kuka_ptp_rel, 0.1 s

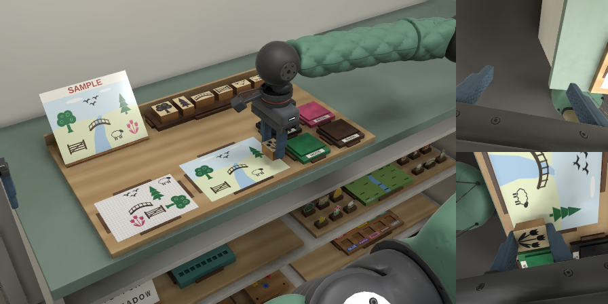R joints 94 27 -85 119 96 -94 -6, 593 48 65, 0 -1 -100, 99 14 0, 41. L joints -56 88 76 112 97 -108 22, 552 647 149, 0 0 -100, 0 -100 0, 110. Torso joints 449. Base. Camera -177 513 719, 73 -33 -60, -42 -91 -1

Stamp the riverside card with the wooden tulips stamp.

R: PTP_REL {A1 -0.42, A2 -0.01, A3 -0.32, A4 0.10, A5 -0.58, A6 0.26, A7 0.06}
R: GRIP(31.0)
L: PTP_REL {A1 -0.02, A2 -0.05, A3 -0.03, A4 0.03, A5 -0.03, A6 0.05, A7 -0.02}
